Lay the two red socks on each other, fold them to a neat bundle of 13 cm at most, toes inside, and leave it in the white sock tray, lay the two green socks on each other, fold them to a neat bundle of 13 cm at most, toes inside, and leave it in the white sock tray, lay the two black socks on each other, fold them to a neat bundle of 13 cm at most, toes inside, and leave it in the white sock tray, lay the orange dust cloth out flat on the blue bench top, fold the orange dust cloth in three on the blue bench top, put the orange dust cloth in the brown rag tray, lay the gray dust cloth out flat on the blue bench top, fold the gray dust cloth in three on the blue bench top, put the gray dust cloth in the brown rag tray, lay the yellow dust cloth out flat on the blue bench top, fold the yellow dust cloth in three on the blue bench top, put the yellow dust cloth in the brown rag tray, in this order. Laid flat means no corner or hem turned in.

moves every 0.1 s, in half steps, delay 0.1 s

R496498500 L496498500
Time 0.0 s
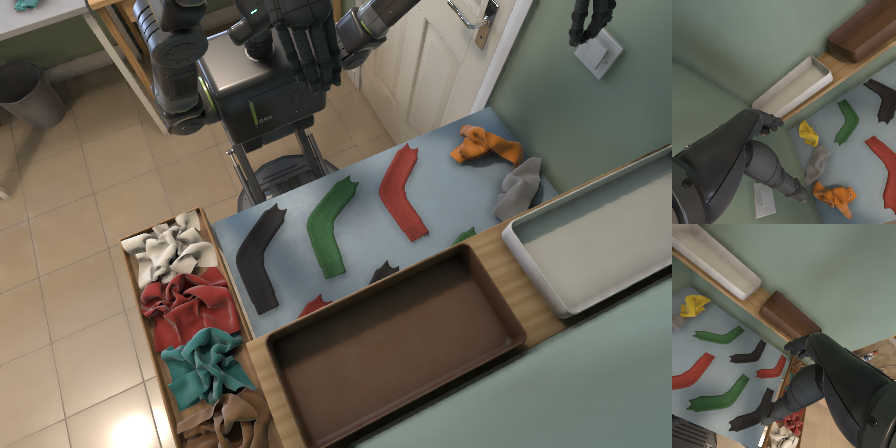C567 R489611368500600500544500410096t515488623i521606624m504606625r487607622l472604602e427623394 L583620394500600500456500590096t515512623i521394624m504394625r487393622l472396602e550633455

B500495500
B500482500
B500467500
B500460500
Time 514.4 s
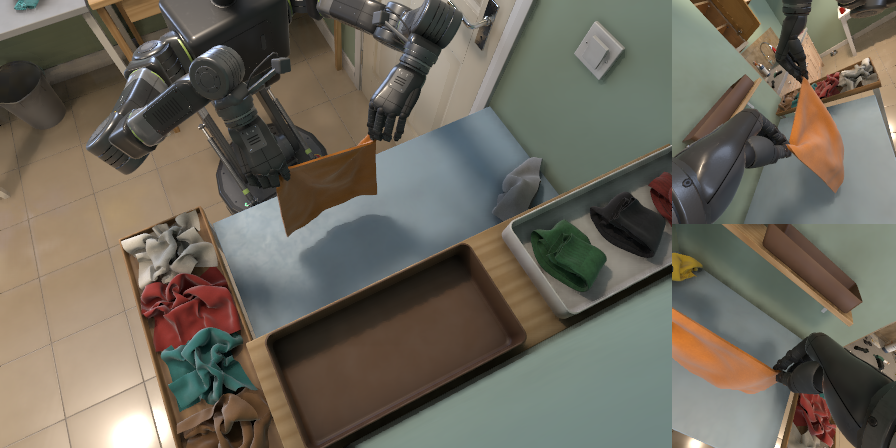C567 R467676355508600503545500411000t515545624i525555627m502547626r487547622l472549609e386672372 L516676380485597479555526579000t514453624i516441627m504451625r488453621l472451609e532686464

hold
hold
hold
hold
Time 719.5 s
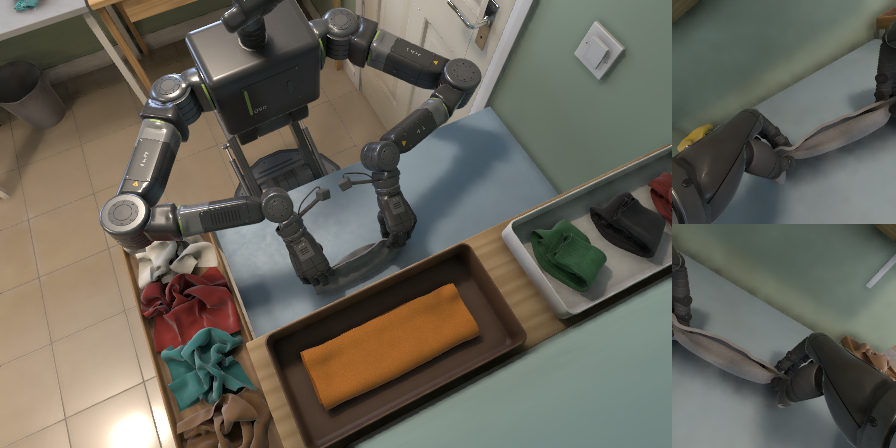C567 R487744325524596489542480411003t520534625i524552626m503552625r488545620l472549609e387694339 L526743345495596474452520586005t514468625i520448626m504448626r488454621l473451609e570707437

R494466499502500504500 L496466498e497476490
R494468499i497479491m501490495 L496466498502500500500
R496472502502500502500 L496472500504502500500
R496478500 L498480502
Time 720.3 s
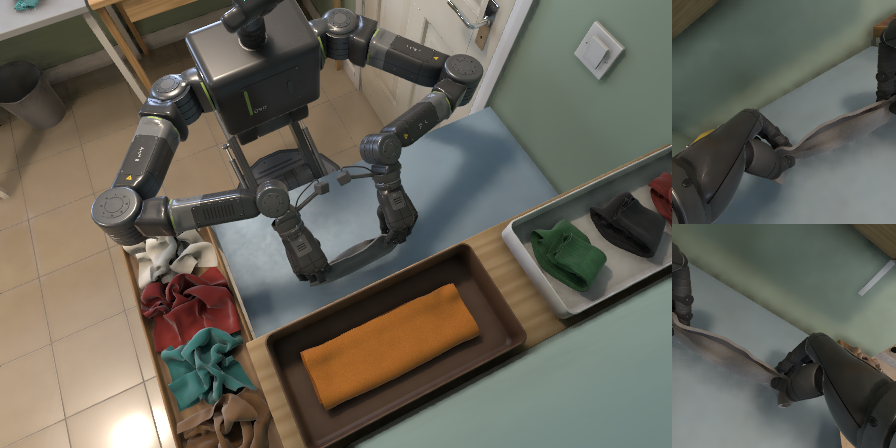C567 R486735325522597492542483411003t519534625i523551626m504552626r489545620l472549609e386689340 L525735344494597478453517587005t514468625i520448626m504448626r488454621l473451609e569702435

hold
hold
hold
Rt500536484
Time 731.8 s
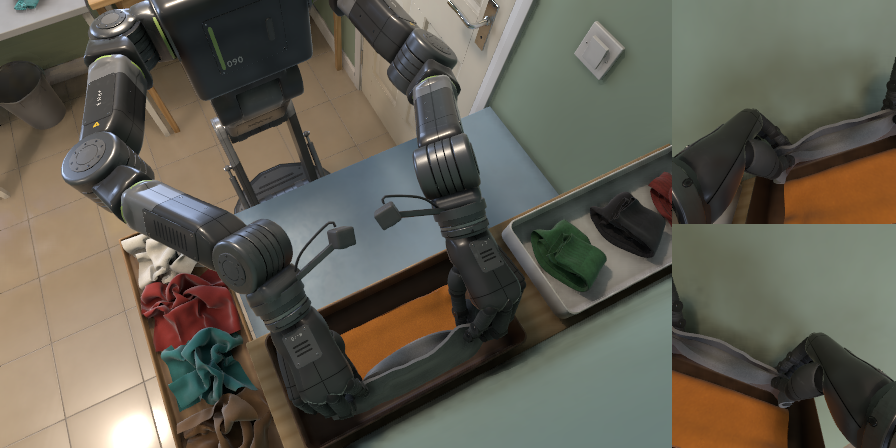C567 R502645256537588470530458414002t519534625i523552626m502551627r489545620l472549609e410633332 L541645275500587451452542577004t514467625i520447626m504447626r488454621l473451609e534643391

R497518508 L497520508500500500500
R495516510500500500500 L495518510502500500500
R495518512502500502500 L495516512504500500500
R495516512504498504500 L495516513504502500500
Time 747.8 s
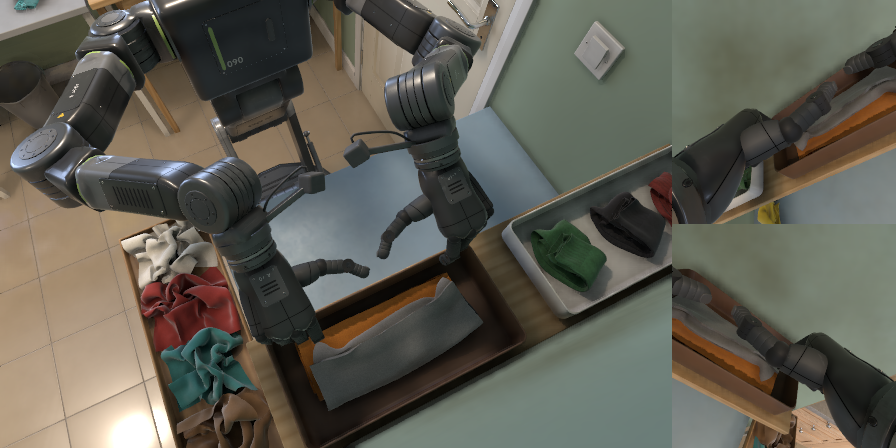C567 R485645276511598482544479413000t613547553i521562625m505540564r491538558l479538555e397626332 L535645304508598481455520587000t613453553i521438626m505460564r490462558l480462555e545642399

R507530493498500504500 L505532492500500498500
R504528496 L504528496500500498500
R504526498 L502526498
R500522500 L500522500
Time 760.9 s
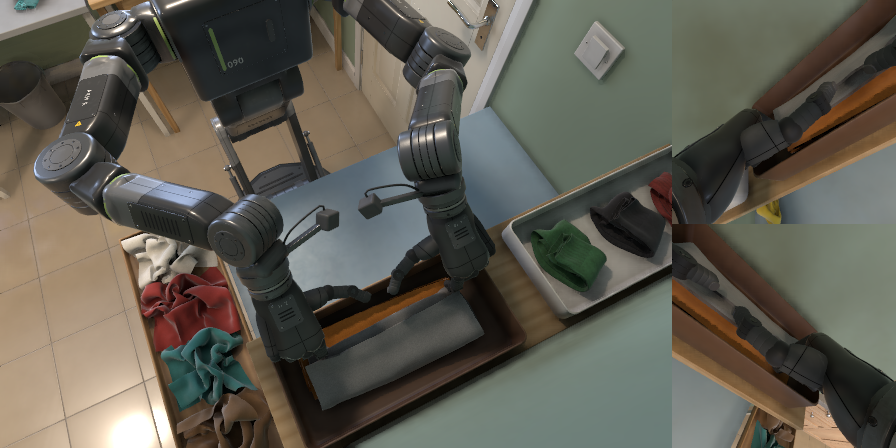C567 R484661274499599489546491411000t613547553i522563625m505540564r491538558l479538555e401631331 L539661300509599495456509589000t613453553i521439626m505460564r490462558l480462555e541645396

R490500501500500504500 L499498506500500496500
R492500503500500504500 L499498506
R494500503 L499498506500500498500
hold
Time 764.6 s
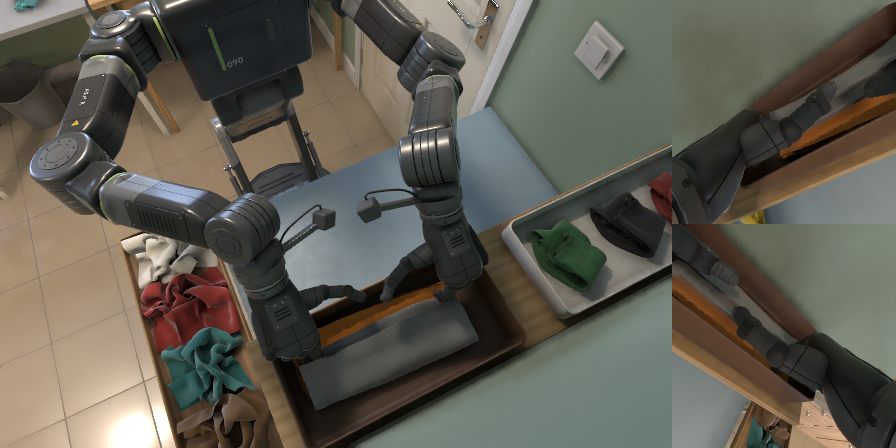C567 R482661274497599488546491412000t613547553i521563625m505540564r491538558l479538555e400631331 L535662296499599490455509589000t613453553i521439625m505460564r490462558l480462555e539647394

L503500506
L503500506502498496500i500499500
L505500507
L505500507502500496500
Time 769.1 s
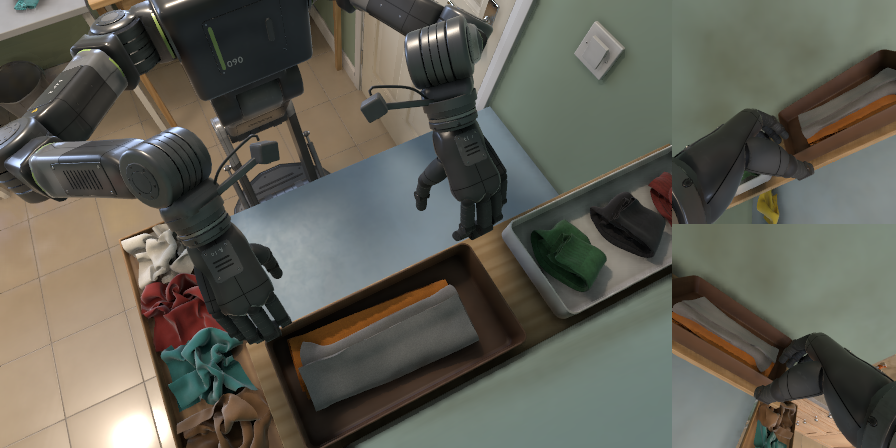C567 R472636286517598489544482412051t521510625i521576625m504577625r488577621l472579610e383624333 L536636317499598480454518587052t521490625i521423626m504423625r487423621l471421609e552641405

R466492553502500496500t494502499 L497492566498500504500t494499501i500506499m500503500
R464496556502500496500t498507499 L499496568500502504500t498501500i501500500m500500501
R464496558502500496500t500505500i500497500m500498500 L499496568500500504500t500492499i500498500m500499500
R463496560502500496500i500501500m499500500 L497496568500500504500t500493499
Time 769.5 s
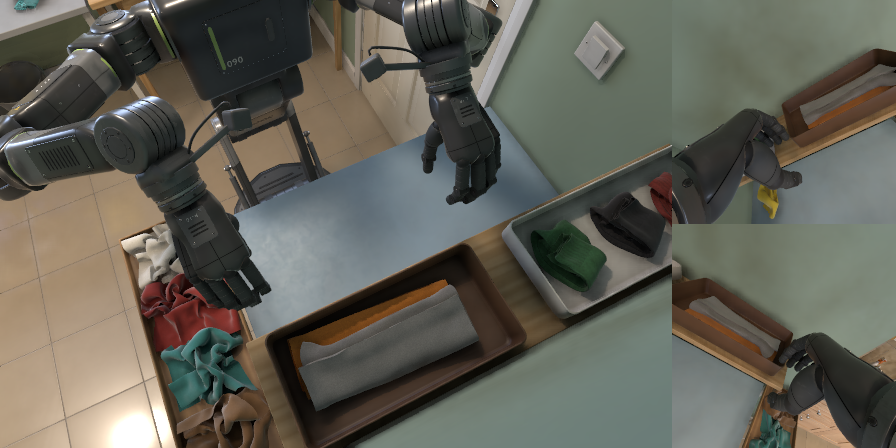C567 R466635295519598490543482411048t515514624i521576625m504577625r488577621l473580610e376625335 L536635328497598478453518587052t515492625i521426625m504424626r487423621l472421609e557644410

R463496560t500502500i500501500m500501500 L495498568500500504500t500498500i500501500
R464498556502500498500m500501500 L497498562500500504500t501489499i500507499m500503499e526506539
R468498553e469504511 L500496556t500497500i500499500m500499500e526494541
R475498544 L499498544t500493499i500501500m500501500e524490537
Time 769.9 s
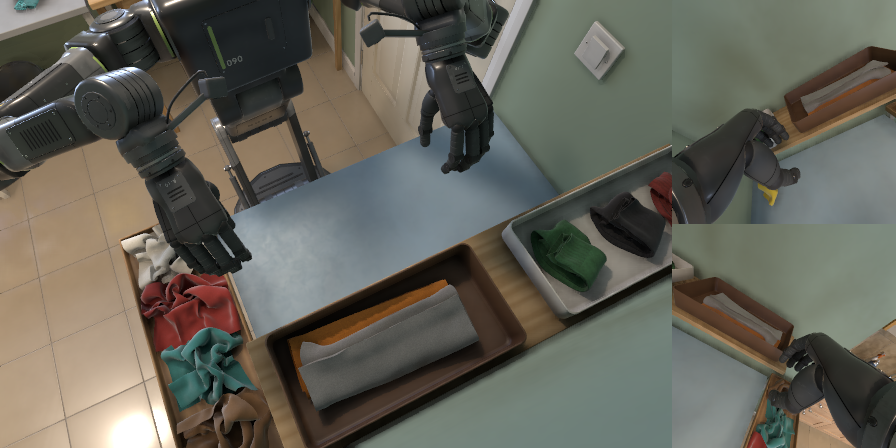C567 R458635307522597490542482411046t515516624i521577625m504577625r488577621l473580610e365625337 L535635342495597477453518586041t516482624i521427625m504425625r487423621l472421609e563645420

R482500532502500500500 L498500534t499501500i500496500m500498500e515494526
R490494519 L498494520500500502500i500498500m500499500e507492513
R495498508 L499498508e503498506
hold
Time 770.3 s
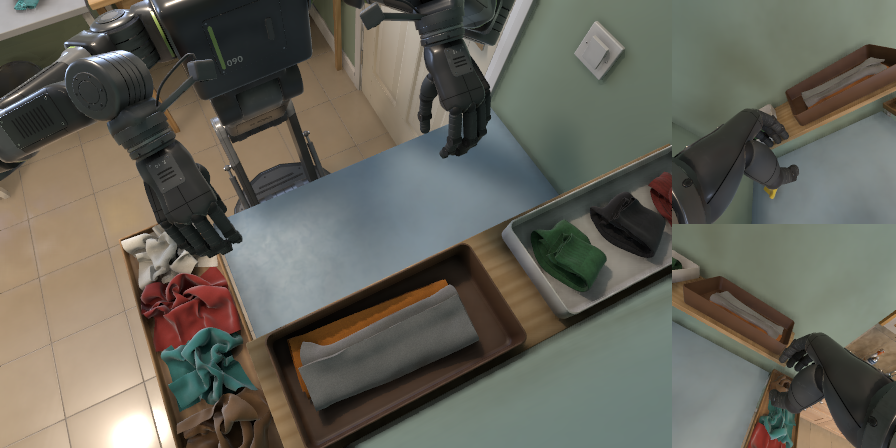C567 R456635312522597491542482411045t515517624i521577625m504577625r488577621l473580610e363626338 L535635346494597477452517586044t515483624i521424625m504423625r487423621l472421609e565644423

hold
hold
R500500504 L500500504
R500508504e505518494 L500506504e498516496
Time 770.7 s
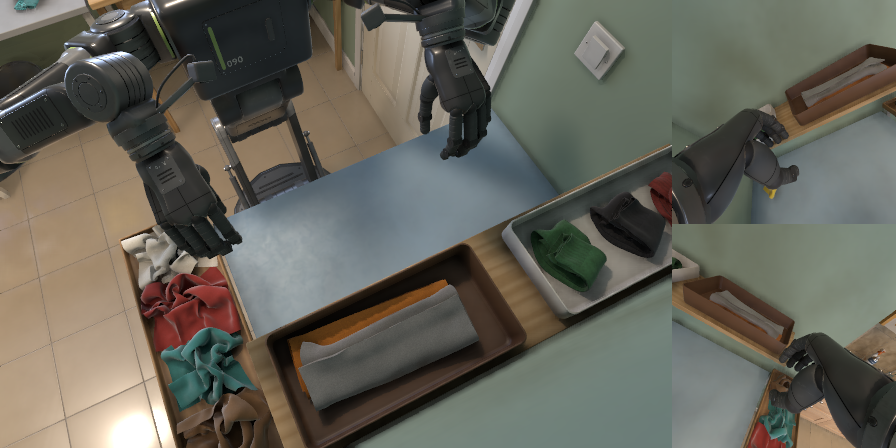C567 R456635311522597491542483411045t515517624i521577625m504577625r488577621l473580610e363626338 L535635346494597477452517586045t515483624i521423625m504423625r487423621l472421609e565644423

R500520502e507534493 L500520502e495532491
R500532502e507546493 L498532502e495544489
R500542502e505552494 L500544500e497554492
R500548502e505558492 L500548502e497558492
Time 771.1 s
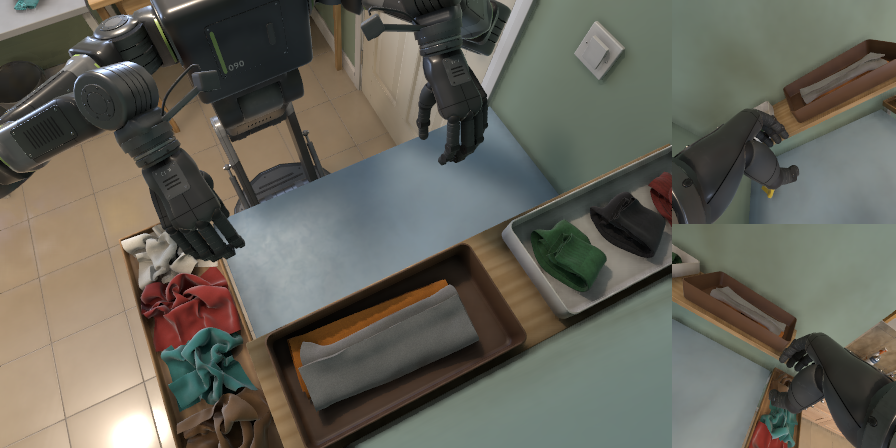C567 R456640311522597491542483411045t515517624i521577625m504577625r488577621l473580610e363631337 L535640346494597478452517586045t515483624i521423625m504423625r487423621l472421609e565650422

R500544502e505552494 L500544502e497552492
R500540502e505548494 L500540502e499548490
R500542502e505550494 L500544502e499552490
R500544502e507554493 L500544502e499554488
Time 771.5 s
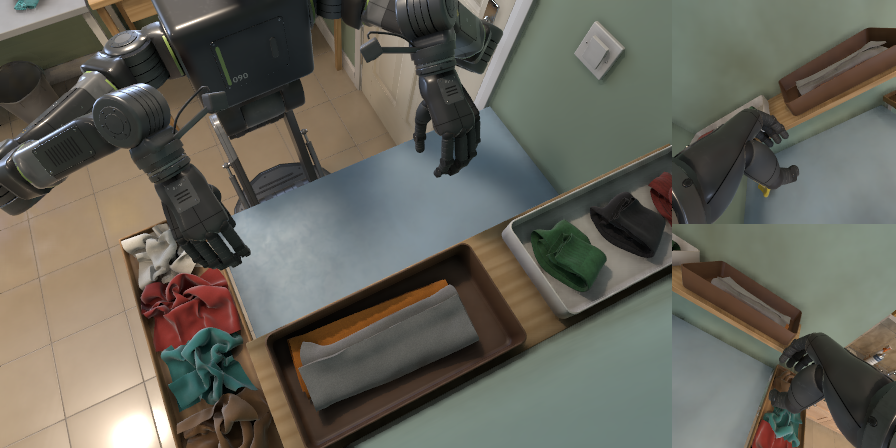C567 R456650311522597491542483411045t515517624i521577625m504577625r488577621l473580610e364642336 L535650346494597477452517586045t515483624i521423625m504423625r487423621l472421609e565660421

R502548500502500500500e507556491 L500548500e499556488
R502550500e505558490 L500550500e501556488
R500550502e505556490 L500550502502502500500e501556488
R500548502e505556490 L500546502e501554486
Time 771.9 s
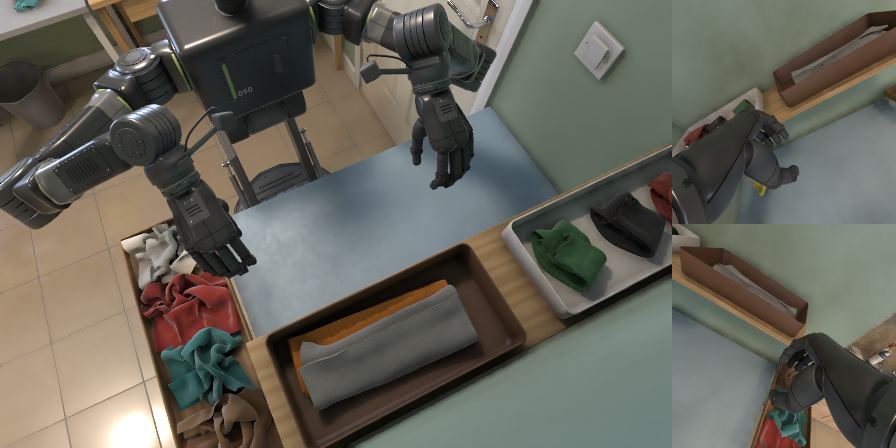C567 R456660311522597492542483411045t515517624i521577625m504577625r488577621l473580610e365653335 L535660346494597478452517586045t515483624i521423625m504423625r487423621l472421609e565671419

R500546502e505556488 L500544502500500500500e501554486
R500540502e505552488 L498542502e501552486
R500540502e505548490 L500540502e501548486
R500540502e505548488 L500540502e503548486
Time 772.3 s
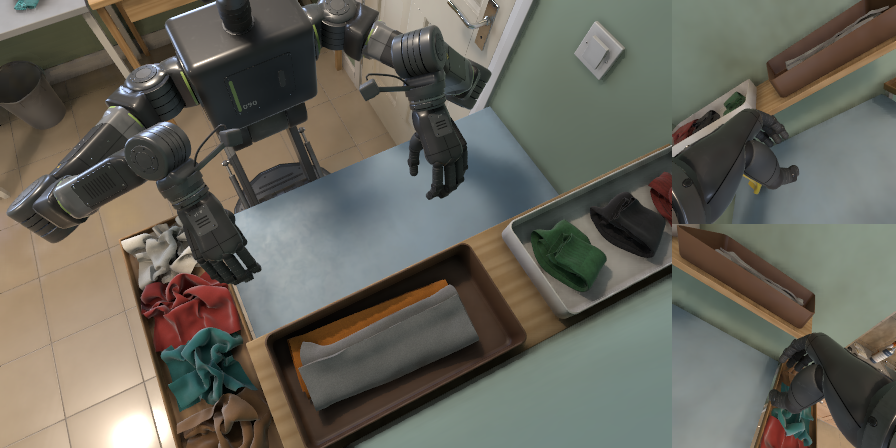C567 R456669311522597492542483411045t515517624i521577625m504577625r488577621l473580610e366664333 L535669346494597478453517587045t515483624i521423625m504423625r487423621l472421609e565682416

R500544502e505552488 L500544502e504552484
R500542502e507552487 L500542502e504552482
R498542502e508554485 L500544502e502554480
R498542504e508556485 L500542504e504552480
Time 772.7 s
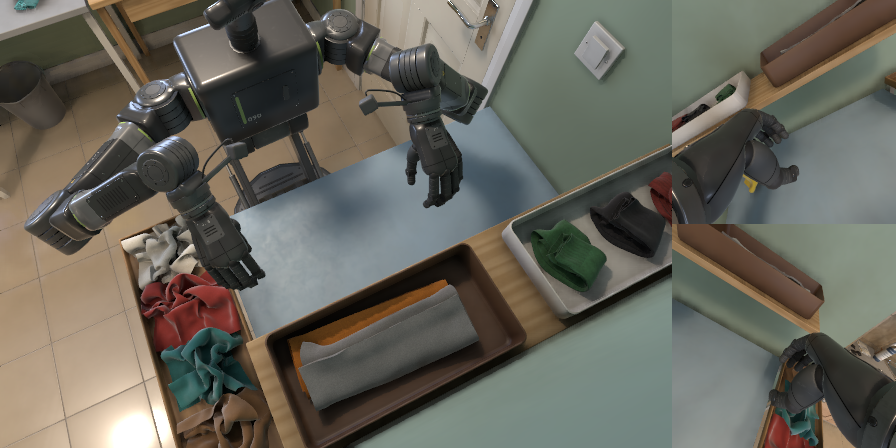C567 R456679311521597492542483411045t515517624i521577625m504577625r488577621l473580610e368677330 L535679346494597478453517586045t515483624i521423625m504423625r487423621l472421609e566695412

R500536504e510552483 L497536506e506544483
R499526506e514544483 L497524506e508530485
R499512506498500500500e511530487 L497514506e507516491
R497502506e507512495 L500502504
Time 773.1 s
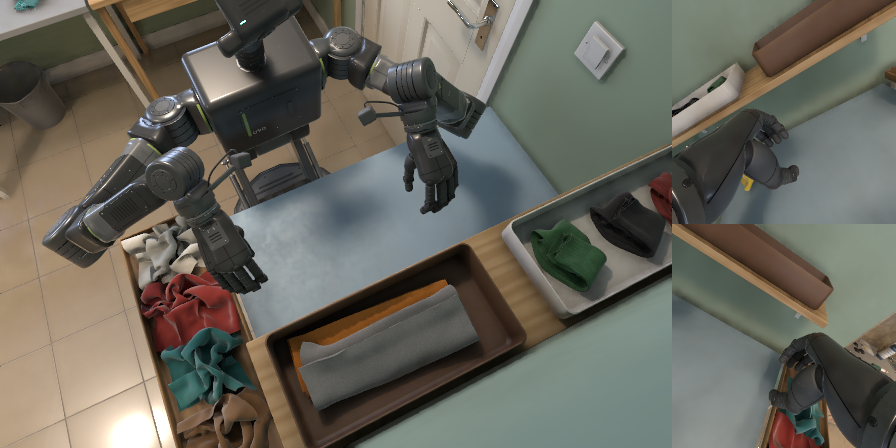C567 R456685311522597492542483411045t515517624i521577625m504577625r488577621l473580610e370685327 L535685346494597478453517586045t515483624i521423625m504423625r487423621l472421609e567702409

Re502504498 L500496504498500500500
hold
hold
hold
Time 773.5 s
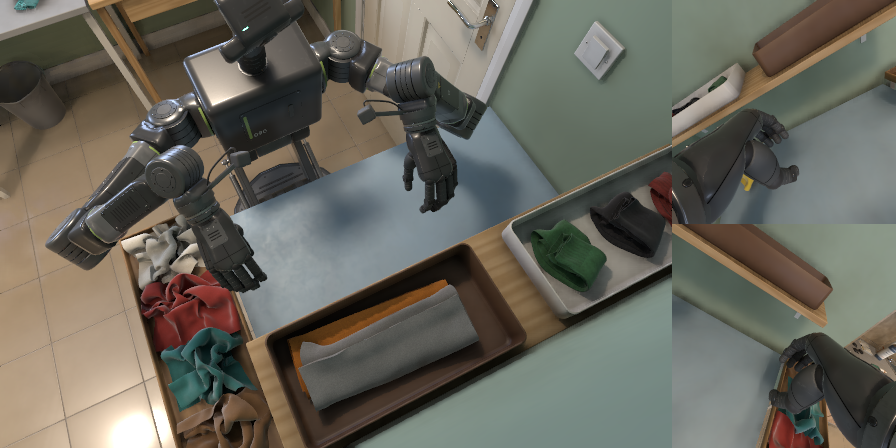C567 R456684312522597491542482411045t515517624i521577625m504577625r488577621l473580610e370686326 L535685346494597477453518586045t515483624i521423625m504423625r487423621l472421609e567702409

L517512508502496498500t500499500r500501500l500501500e514500524
L537524516502492498500t500494500i500503500m500501500e529498551
L558538526502486496500t500499500i500501500e543494583
L571546530502482496500t500496500i500502500e545490601
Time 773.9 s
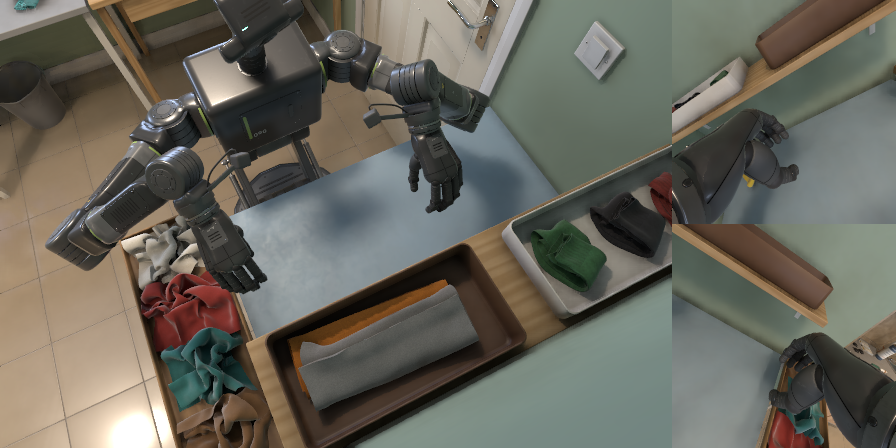C567 R456685311522597491542483411045t515517624i521577625m504577625r488577621l473580610e370686326 L540688348496597478450517585041t515480624i521425625m504423625r487423621l472422609e570701414

L579550529504480496500t500502500i500499500e539486605
L580550527504480498500e527498589
L580550525504480498500e518514572
L578550522504482498500e512518562
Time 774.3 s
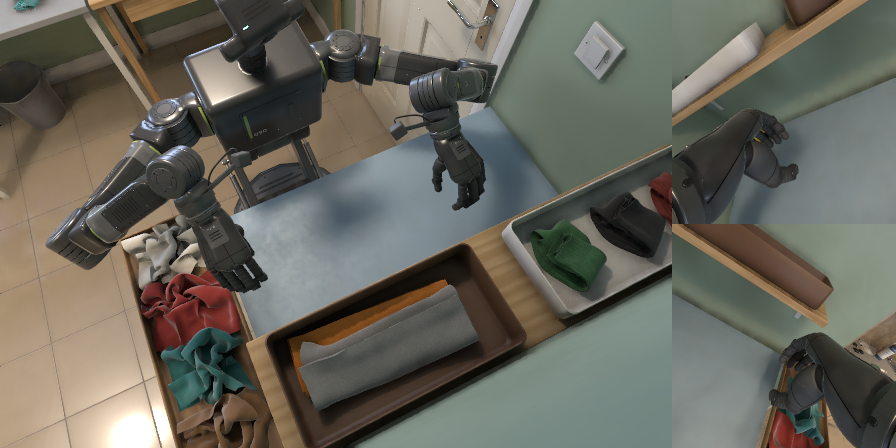C567 R456685312522597491542483411045t515517624i521577625m504577625r488577621l473580610e370686326 L557699354501598481438516577042t515482624i521424625m504424625r487423621l472422609e578700436

L576548520504482496500e508520553
L574546520504482496500
L573546518506482499500
L573546516506482499500
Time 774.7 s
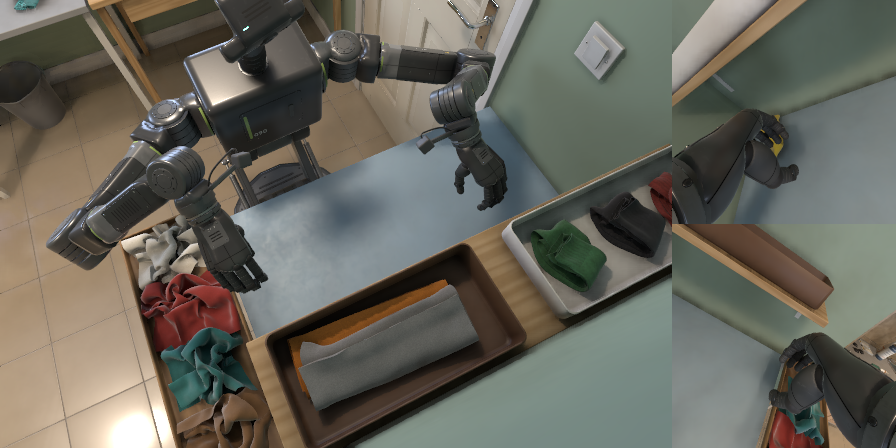C567 R456685311522597491542483411045t515517624i521577625m504577625r488577621l473580610e370686326 L573709358505599485429514569043t515482624i521424625m504424625r487423621l472422609e580704446

L573546514506482499500
L573546510506480499500
L576544506506480501500
L576544504506480501500
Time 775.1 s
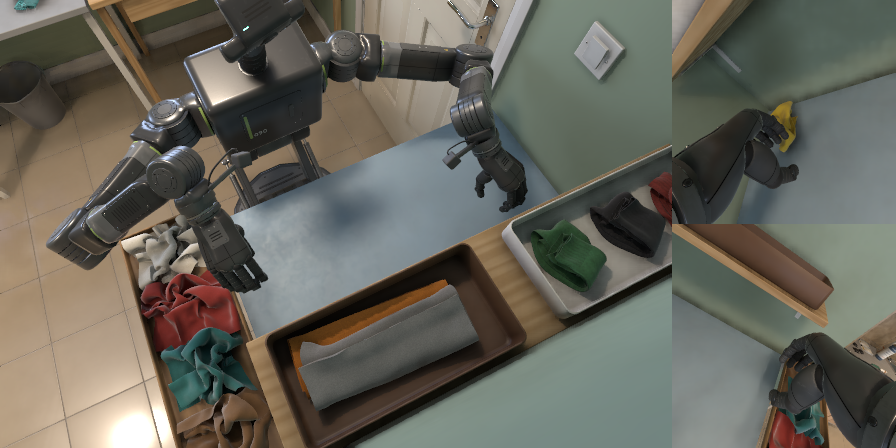C567 R456685312522597491542483411045t515517624i521577625m504577625r488577621l473580610e370686326 L588719360506599490421511560043t515482624i521424625m504424625r487423621l472422609e580707450

L576542502506482501500
L574542502508482503500
L571540498506484503500
R498498502 L567540497506484503500
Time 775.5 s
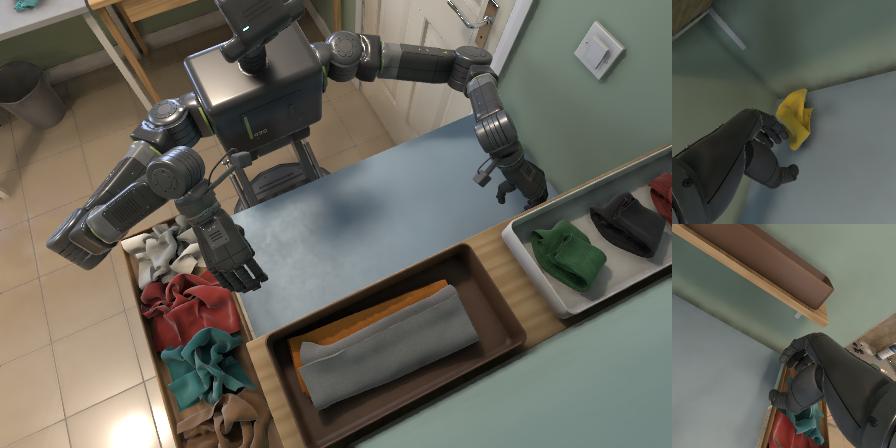C567 R456685311522597491542483411045t515517624i521577625m504577625r488577621l473580610e370686326 L603728360505600495414506550043t515482624i521424625m504424625r487423621l472422609e579709449

L563536497506486503500
L557534494504488502500
L549532493502490502500
L543528493502492502500
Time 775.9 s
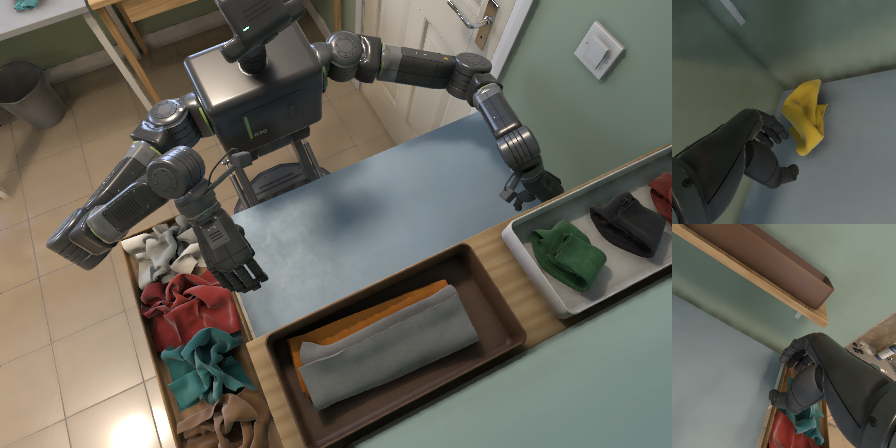C567 R456685312521597491542483411045t515517624i521577625m504577625r488577621l473580610e370686326 L615735359502600499410503543043t515482624i521424625m504424625r487423621l472422609e579711445

L537526492502492502500
L535524492
L529520493500494500500
L525516495500496502500
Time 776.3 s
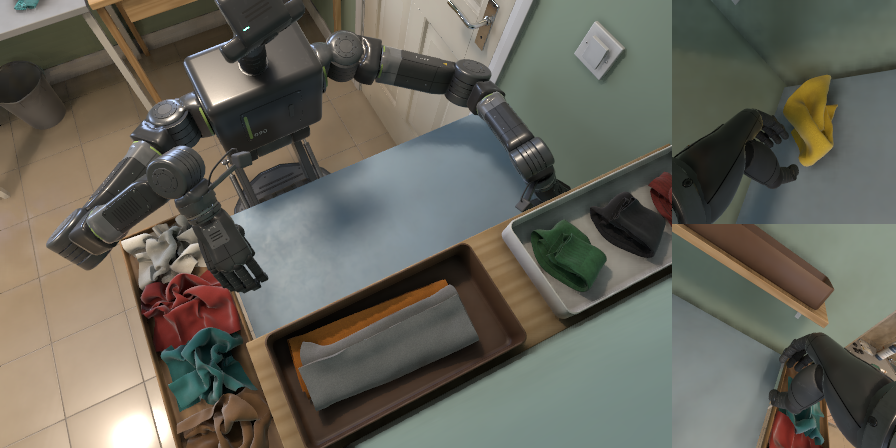C567 R456685312521597491542483411045t515517624i521577625m504577625r488577621l473580610e370686326 L622740357501600500408501539043t515482624i521424625m504424625r487423621l472422609e578712442

L517512494
L511506495500498500500
L504502498
hold
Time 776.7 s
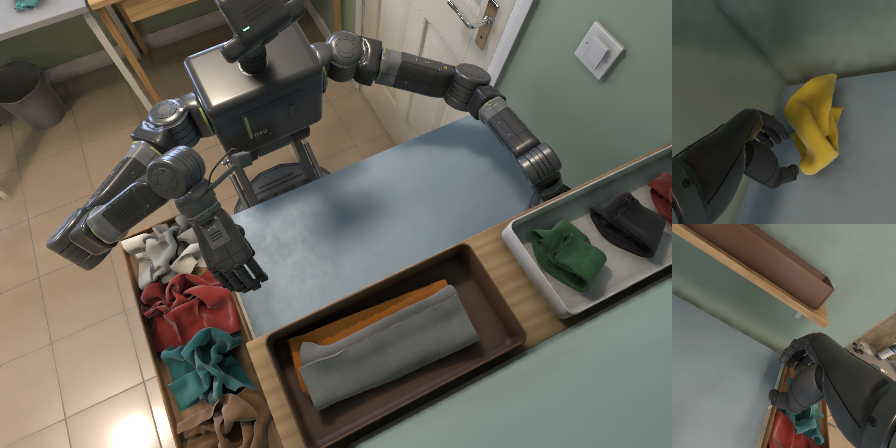C567 R456685312521597491542483411045t515517624i521577625m504577625r488577621l473580610e370686326 L625743356500600500407500537043t515482624i521424625m504424625r487423621l472422609e578712439

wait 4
L496496500
L496494500
hold
hold
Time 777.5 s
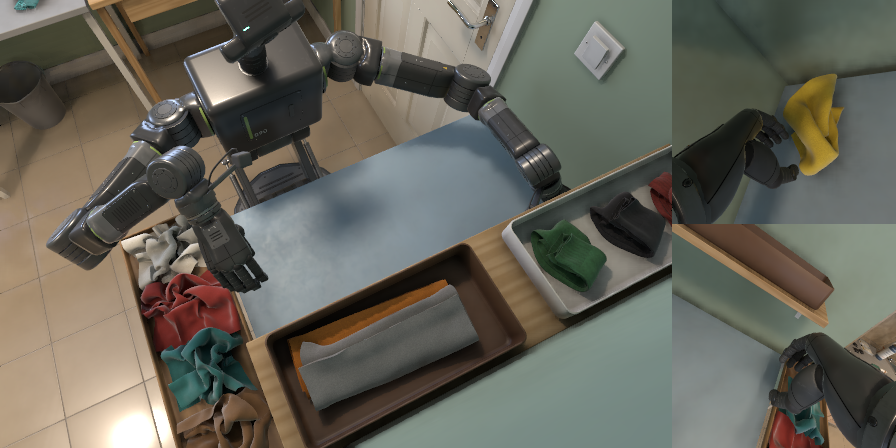C567 R456685312521597491542483411045t515517624i521577625m504577625r488577621l473580610e370686326 L625743356500600500407500537043t515482624i521424625m504424625r487423621l472422609e578713438

hold
L505502494
L513508489500498502500
L522512484502494504500
L528514481502492504500
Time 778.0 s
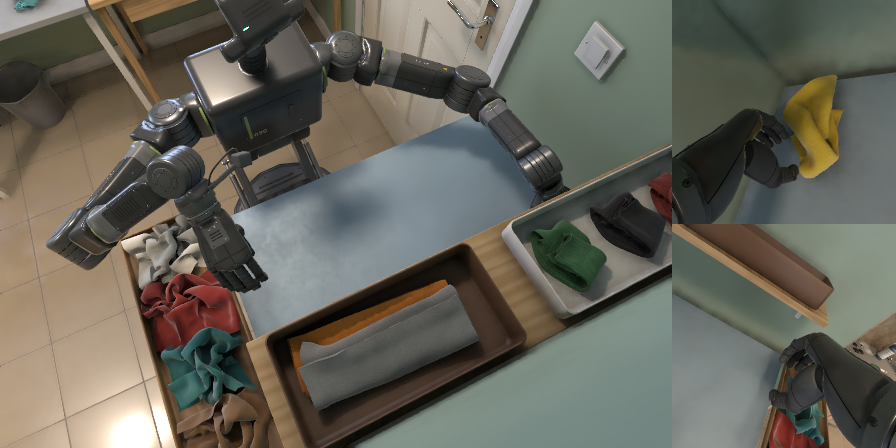C567 R456685312521597491542483411045t515517624i521577625m504577625r488577621l473580610e370686326 L627744354499600500407499536043t515482624i521424625m504424625r487423621l472422609e577713435

L528516479502494502500
L524518482500494502500
L518516486500496500500
L513516491500496500500
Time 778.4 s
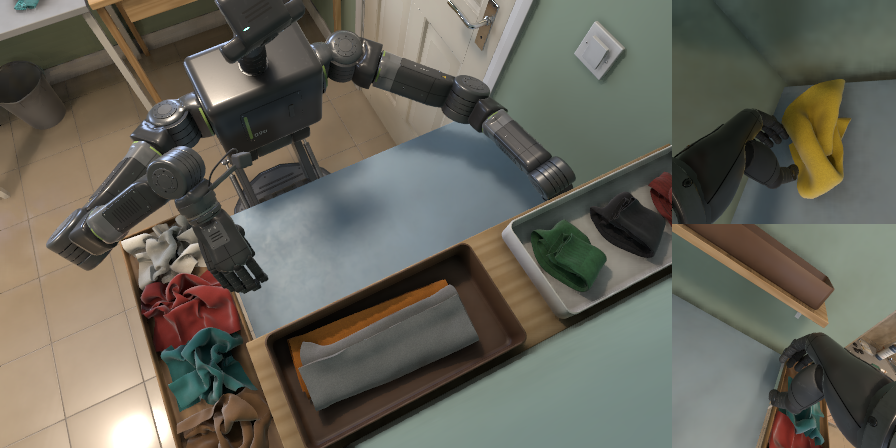C567 R456685311521597491542483411045t515517624i521577625m504577625r488577621l473580610e370686326 L632748351496600501405496532043t515482624i521424625m504424625r487423621l472422609e575712427

L507514495
L502514500
L498514502
L498512502
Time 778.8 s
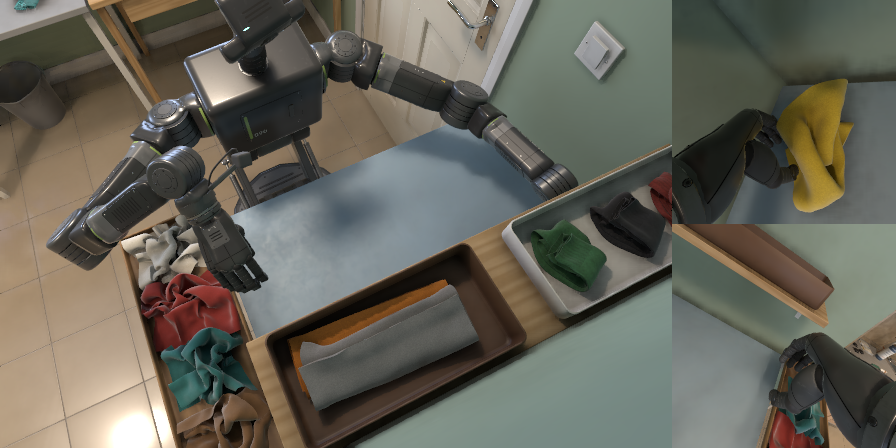C567 R456685312521597491542483411045t515517624i521577625m504577625r488577621l473580610e370686326 L634751349496600501405496531043t515482624i521424625m504424625r487423621l472422609e574713425

L498512502
L498512500
L498510500
L498508502
